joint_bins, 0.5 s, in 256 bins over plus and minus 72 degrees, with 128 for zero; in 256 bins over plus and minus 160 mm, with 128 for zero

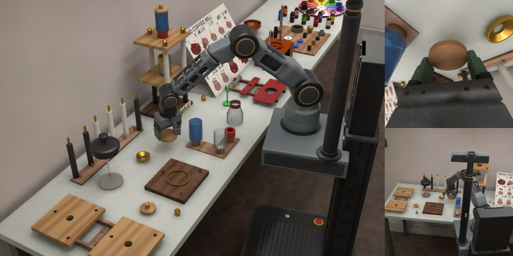R joints -21 43 90 -13 43 71, 565 159 905, 14 -12 -98, 65 76 0, 74. Torso joints 524. Base. Camera -12 1627 2006, 25 -78 -57, -96 -29 -3

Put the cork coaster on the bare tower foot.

107 124 129 129 131 127 187 128 128 128 128
